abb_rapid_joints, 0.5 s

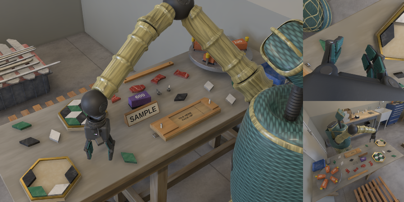R joints 134 15 51 103 -49 -63 -34, 680 50 89, 0 0 -100, 99 11 0, 65. Torso joints 484. Base. Camera 341 913 1039, 13 -78 -62, -99 -17 0
MoveAbsJ [134.1,14.5,50.8,102.9,-48.9,-62.5,-33.5], vmax, fine, tool0;
g_MoveTo 64.9;
Set_torso [483.8];
Set_base [0.0,0.0,0.0];

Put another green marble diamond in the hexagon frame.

MoveAbsJ [136.3,23.6,51.7,117.4,-55.2,-61.3,-45.9], vmax, fine, tool0;
Set_base [0.1,0.0,0.0];
